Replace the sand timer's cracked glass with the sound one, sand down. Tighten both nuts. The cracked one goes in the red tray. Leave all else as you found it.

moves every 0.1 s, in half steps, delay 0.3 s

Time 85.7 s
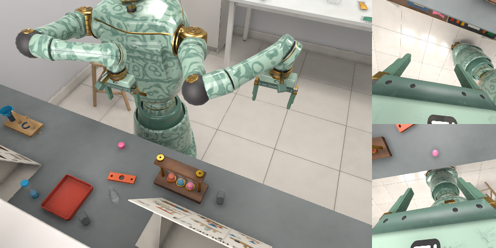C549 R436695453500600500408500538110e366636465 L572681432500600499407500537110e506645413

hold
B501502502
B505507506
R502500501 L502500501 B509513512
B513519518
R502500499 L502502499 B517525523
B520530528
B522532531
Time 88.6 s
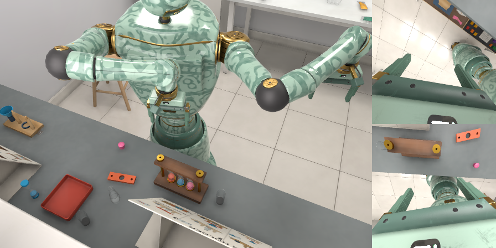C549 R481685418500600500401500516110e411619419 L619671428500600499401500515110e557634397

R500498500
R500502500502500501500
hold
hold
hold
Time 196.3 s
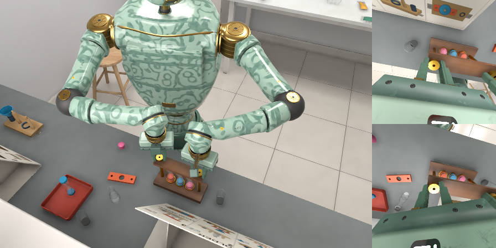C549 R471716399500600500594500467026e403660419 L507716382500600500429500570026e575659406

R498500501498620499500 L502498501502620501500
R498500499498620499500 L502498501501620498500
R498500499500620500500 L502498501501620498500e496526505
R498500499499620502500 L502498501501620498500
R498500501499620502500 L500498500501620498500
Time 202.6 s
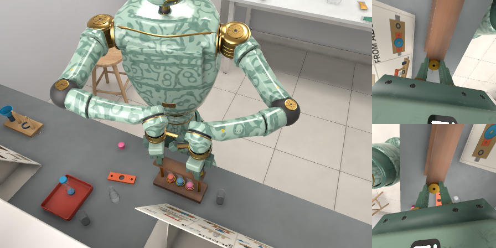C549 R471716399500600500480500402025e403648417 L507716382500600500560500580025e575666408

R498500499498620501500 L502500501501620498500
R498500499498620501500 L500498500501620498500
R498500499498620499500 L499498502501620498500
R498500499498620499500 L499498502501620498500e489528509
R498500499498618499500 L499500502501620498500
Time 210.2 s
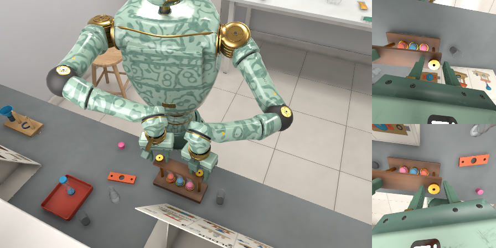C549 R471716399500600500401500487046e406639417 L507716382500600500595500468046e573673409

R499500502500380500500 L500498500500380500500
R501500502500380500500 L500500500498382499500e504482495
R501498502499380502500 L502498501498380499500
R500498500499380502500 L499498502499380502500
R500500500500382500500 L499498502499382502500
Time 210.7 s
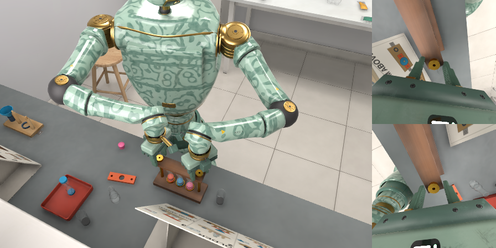C549 R471717399500600500465500406046e403648417 L507716382500600500572500570046e574667407

R499500502502382501500e498538506 L499500502498382499500
R499500502502380501500 L500498500498380499500
R501500502500380500500 L500498500499380502500
R501500502500380500500 L502498501499380502500e502484499
R499500502500380500500 L501498502499380502500
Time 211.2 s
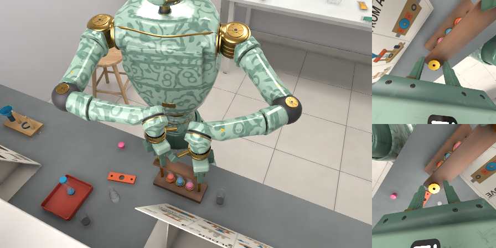C549 R471716399500600501568500427046e403657419 L507716382500600499470501595046e575660406

R500500500500382500500 L499500502500382500500
R500500500500388500496 L499500502500388500496
R502500501500420500500 L500498500499422502500
R501498502498460499460 L500498500498460501460
R499498502498486499460 L499498502500486500460
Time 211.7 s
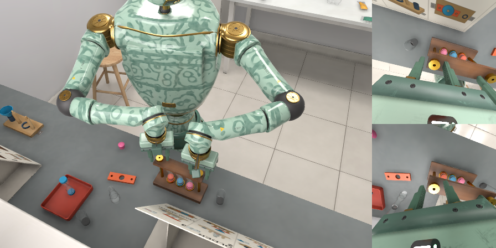C549 R471717399500600501597500526042e403664420 L507717382500600500402500518042e575655405

R500498500500498500490 L501500502500496500490
R500498500500502500490 L502500501500500500490
R500498500500500500490 L502500501500500500490
hold
hold
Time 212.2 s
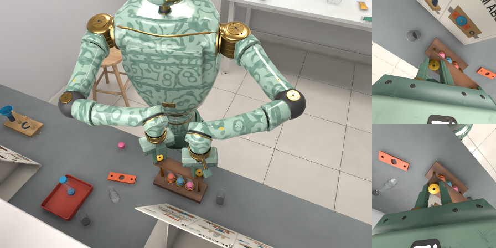C549 R471717399500600500590500543025e403666421 L507716382500600500400500500026e575654405

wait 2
R499498502500550500500 L499500502500550500500
R499498502500598500500e498480493 L499500502501600498500
R499498502500620500500 L501500502501620498500
R499498502500618500500 L502500501501618498500
R500498500498620499500 L502500501501620498500e498526506
R500498500498620501500 L502500501501620498500
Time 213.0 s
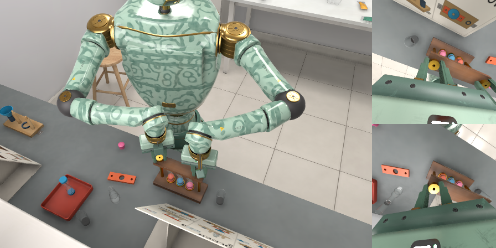C549 R471717399500600500600500499025e403662420 L507716382500600500410500544026e576657405

R500498500500618500500 L502500501501618498500
R499498502500618500500e499474496 L502500501501618498500
R499498502498620499500 L500500500501620498500
R498498499498620499500 L500500500501620498500
R498498499500620500500 L500500500501620498500e492526506
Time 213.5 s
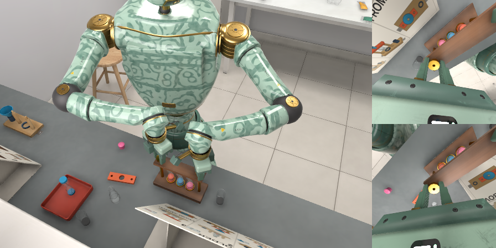C549 R471717399500600500545500411025e403654418 L507716382499600500498500600026e575663407

R498498499500620500500 L502500501501620498500
R499498502498620501500 L502500501501620498500
R499498502498618501500 L500500500501618498500
R498498499498620499500 L500500500501620498500e490526506
R498498499498620499500 L500500500501620498500
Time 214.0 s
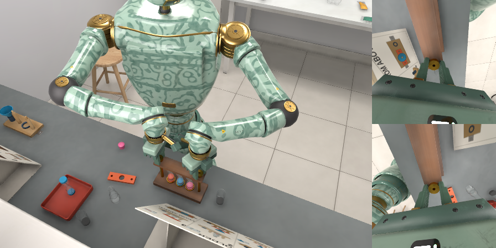C549 R471717399500600500432501427025e404645417 L507716382499600500593501537026e574669409

R498498499500620500500 L500500500501620498500
R498498499500620500500 L500500500501620498500
R498498499498618499500e512470501 L499500502501620498500e487528509
R498498499498614501500 L499500502499614498500
R498498499498580499500 L498500501498580499500
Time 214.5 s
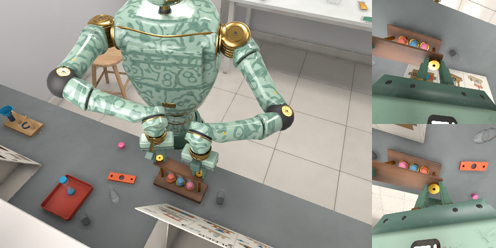C549 R471717399500600501401500516025e407636417 L507716382499600500582501443026e572675410

R498498499498540499521 L498500501500540500520
R500498500498514499500 L498500499500514500500
L500498500
hold
R499498502500492500500 L499498502500492500500
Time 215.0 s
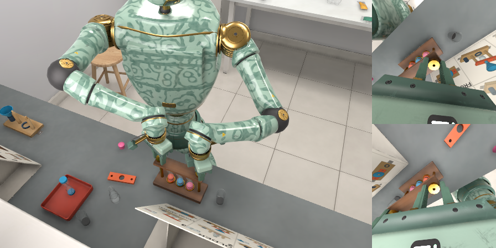C549 R471717399500600500436500577046e409631417 L507717382500600500524500403046e570679412

R499498502500452500500 L499500502500452500500
R499500502501408502500 L500500500498410499500e508484494
R501500502501386502500 L500498500498390499500
R502500501502382501500 L499498502498384501500
R500500500502382501500 L500500500498384501500
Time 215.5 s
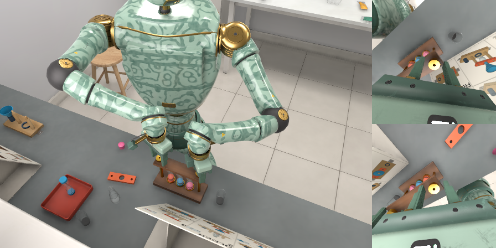C549 R471717399500600500420500560046e408634417 L507717382500600500546500411046e571677411

R499500502500380500500 L501498502499384502500e508480494
R499498502500380500500 L502498501499382502500
R499500502502382501500 L500500500499384502500
R499500502501380502500 L500498500500384500500
R502500501500382500500 L499498502500384500500
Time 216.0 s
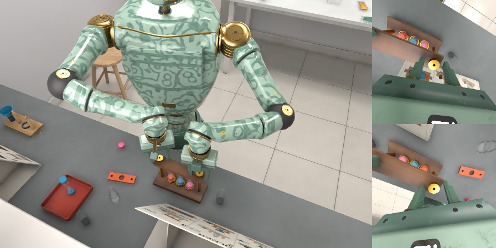C549 R471717399500600500409500458046e404643417 L507717382500600500600500496046e574671409

R502498501500382500500 L499498502498384499500
R499500502500382500500 L499500502498384499500e503484497
R499500502500380500500 L500498500499384502500
R499500502500382500500 L500498500499386502500
R500500500499382502500 L499498502500384500500
